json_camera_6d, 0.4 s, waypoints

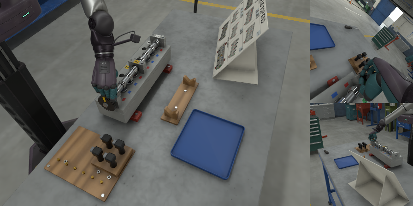R -136 -20 766, 5 67 74, 2 74 -67, 0, tips 17 37 106, 18 57 108, 6 43 65, -10 41 57, -21 40 53. Base. Camera 1568, -5 -64 -76
{"arm": {"position": [-0.136, -0.020, 0.766], "rotation": [0.999, -0.050, -0.023, 0.022, 0.744, -0.668], "gripper": 0.000, "thumb": [0.017, 0.037, 0.106], "index": [0.018, 0.057, 0.108], "middle": [0.006, 0.043, 0.065], "ring": [-0.010, 0.041, 0.057], "little": [-0.021, 0.040, 0.053]}, "base": [0.000, 0.000, 0.000]}

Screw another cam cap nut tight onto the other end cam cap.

{"arm": {"position": [-0.137, -0.020, 0.768], "rotation": [0.999, -0.031, -0.038, -0.002, 0.743, -0.670], "gripper": 0.004, "thumb": [0.018, 0.032, 0.106], "index": [0.018, 0.061, 0.108], "middle": [0.006, 0.044, 0.066], "ring": [-0.010, 0.040, 0.059], "little": [-0.021, 0.040, 0.053]}, "base": [0.000, 0.000, 0.002]}
